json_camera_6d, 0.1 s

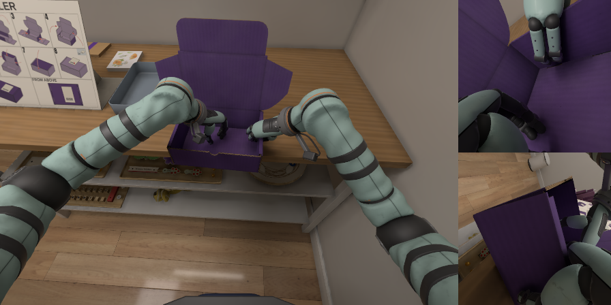R 87 -39 558, 4 19 98, -99 -9 5, 4, tips 15 33 103, 17 50 103, 3 49 105. L -36 -42 575, 0 61 79, -72 55 -43, 22, tips 10 -20 105, 18 -54 105, 4 -57 105. Base. Head 0 40. Camera 1285, 0 -61 -79
{"right": {"position": [0.087, -0.039, 0.558], "rotation": [-0.100, 0.978, -0.184, -0.994, -0.091, 0.055], "gripper": 0.004, "thumb": [0.015, 0.033, 0.103], "index": [0.017, 0.050, 0.103], "middle": [0.003, 0.049, 0.105]}, "left": {"position": [-0.036, -0.042, 0.575], "rotation": [0.698, 0.570, -0.434, -0.716, 0.552, -0.428], "gripper": 0.022, "thumb": [0.010, -0.020, 0.105], "index": [0.018, -0.054, 0.105], "middle": [0.004, -0.057, 0.105]}, "base": [0.000, 0.000, 0.000], "head": [0.002, 0.699]}

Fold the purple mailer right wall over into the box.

{"right": {"position": [0.085, -0.041, 0.560], "rotation": [-0.100, 0.984, -0.147, -0.995, -0.095, 0.041], "gripper": 0.000, "thumb": [0.016, 0.059, 0.088], "index": [0.017, 0.041, 0.100], "middle": [0.004, 0.037, 0.099]}, "left": {"position": [-0.036, -0.037, 0.580], "rotation": [0.695, 0.571, -0.436, -0.719, 0.547, -0.429], "gripper": 0.020, "thumb": [0.013, -0.025, 0.104], "index": [0.018, -0.058, 0.106], "middle": [0.004, -0.057, 0.105]}, "base": [0.000, 0.000, 0.000], "head": [0.003, 0.699]}
